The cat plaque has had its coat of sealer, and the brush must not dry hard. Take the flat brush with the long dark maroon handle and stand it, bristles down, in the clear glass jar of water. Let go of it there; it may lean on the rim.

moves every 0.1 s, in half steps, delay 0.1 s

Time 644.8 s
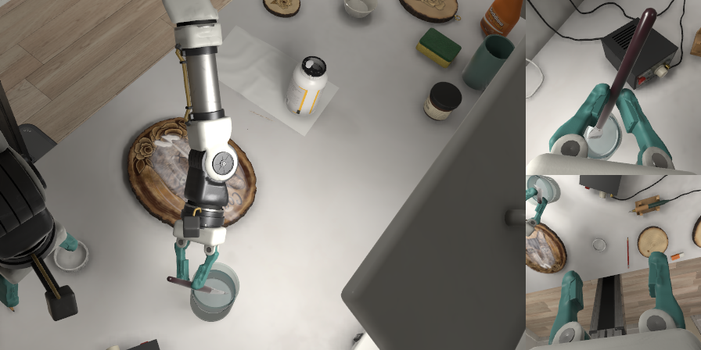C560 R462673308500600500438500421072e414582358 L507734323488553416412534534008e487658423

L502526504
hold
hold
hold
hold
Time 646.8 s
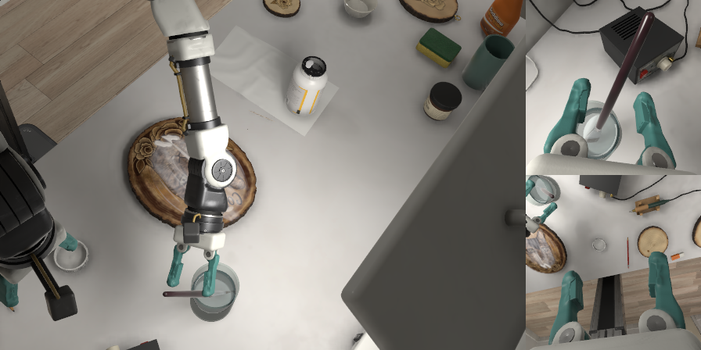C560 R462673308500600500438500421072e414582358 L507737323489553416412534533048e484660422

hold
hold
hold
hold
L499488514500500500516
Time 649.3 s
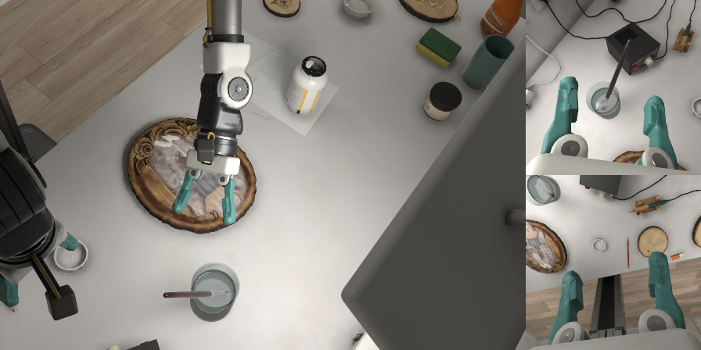C560 R462673308500600500438500421072e414582358 L509712344489554416412533533072e500636448

hold
hold
hold
hold
hold
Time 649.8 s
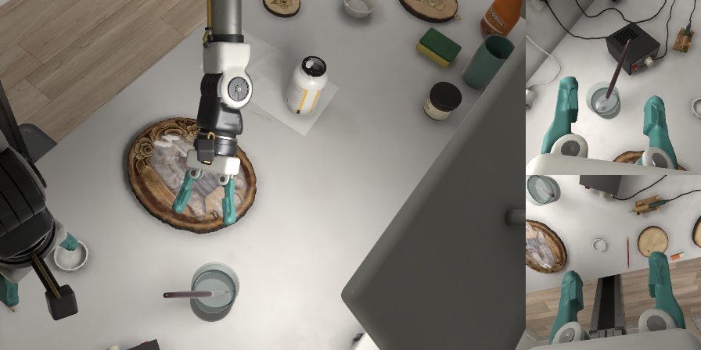C560 R462673308500600500438500421072e414582358 L509712344489554416412533533072e500636448

done
